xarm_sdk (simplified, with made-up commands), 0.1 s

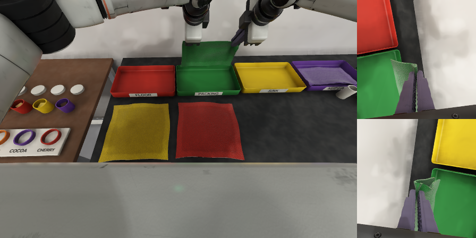R 673 -234 181, 62 1 -78, -78 -2 -62, 6. L 669 -42 184, 62 1 -78, 78 1 63, 4. Base. Head 0 60. Camera 137 0 466, 50 0 -87, 0 -100 0
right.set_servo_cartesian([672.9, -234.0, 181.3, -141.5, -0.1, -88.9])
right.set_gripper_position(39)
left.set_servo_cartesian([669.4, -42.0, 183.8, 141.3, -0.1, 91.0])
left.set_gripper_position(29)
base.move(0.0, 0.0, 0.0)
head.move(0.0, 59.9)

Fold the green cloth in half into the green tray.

right.set_servo_cartesian([676.6, -235.0, 167.1, -140.0, -0.1, -88.9])
right.set_gripper_position(49)
left.set_servo_cartesian([673.1, -43.0, 169.6, 139.8, -0.1, 91.0])
left.set_gripper_position(0)
base.move(0.0, -0.1, 0.0)
